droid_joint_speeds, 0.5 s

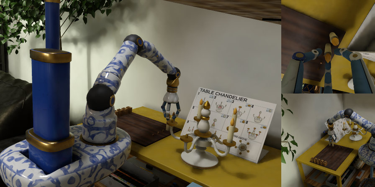R joints -20 47 -29 84 26 56 83, 598 14 91, 0 0 -100, -15 -99 0, 38, tips 0 -27 147, 23 14 147, -23 13 147. Torso joints 509. Base. Camera -631 -772 582, 75 62 -25, 65 -76 7

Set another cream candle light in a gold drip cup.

[0.03, 0.10, 0.05, 0.02, 0.05, -0.12, -0.03, 0.74, 0.000, 0.000, 0.000, 0.000, 0.000, 0.000, 0.000, 0.000, 0.000, 0.000, 0.000, 0.000, 0.000]
